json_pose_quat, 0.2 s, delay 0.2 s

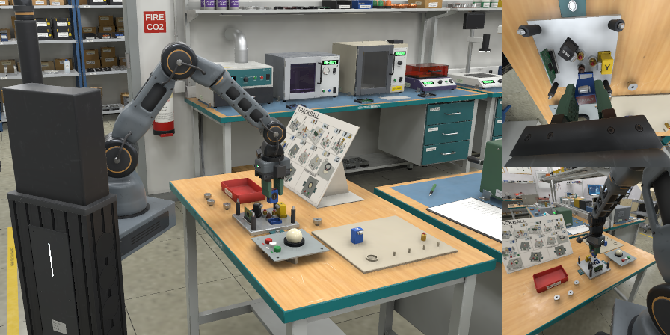R 320 -364 109, 1 -1 -100, 84 -55 1, 29. Base. Camera -1088 -962 666, 86 41 -30, 43 -90 0
{"arm": {"position": [0.320, -0.364, 0.109], "rotation": [0.006, 0.880, 0.474, 0.001], "gripper": 0.029}, "base": [0.000, 0.000, 0.000]}

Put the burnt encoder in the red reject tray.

{"arm": {"position": [0.392, -0.289, 0.116], "rotation": [0.002, 0.694, 0.720, 0.000], "gripper": 0.021}}
